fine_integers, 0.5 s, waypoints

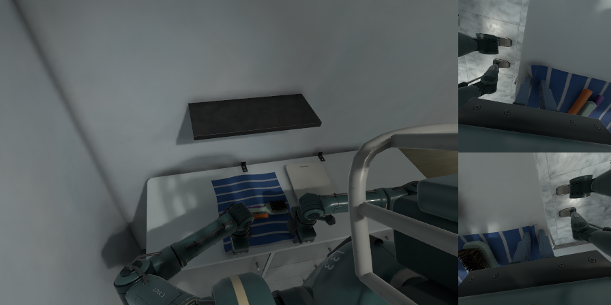R 351 -87 13, 1 -1 -100, -100 2 -1, 18. L 357 129 13, 1 0 -100, 100 -1 1, 19. Base. Camera 18 263 864, 66 -18 -73, -21 -98 4
35069,-8738,1312,-22036,22388,-169,1818,35682,12942,1315,22321,22075,105,1920,0,0,0

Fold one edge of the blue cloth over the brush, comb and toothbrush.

34426,-8794,719,-22077,22433,-100,790,35077,12992,912,22355,22109,12,424,-6,-10,-3
